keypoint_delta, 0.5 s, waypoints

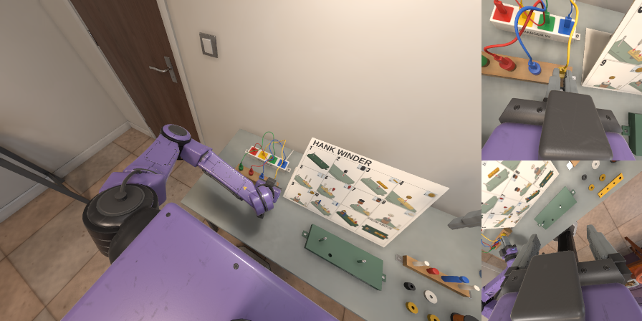R 455 328 33, 0 100 0, 48 0 -88, 94. L 137 634 318, 36 69 63, 87 0 -50, 11. Base. Camera 713, 0 82 57, 100 0 0

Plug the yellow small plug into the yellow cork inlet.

R501500502501501500501501500 L501497502520506484477506509 B500500500
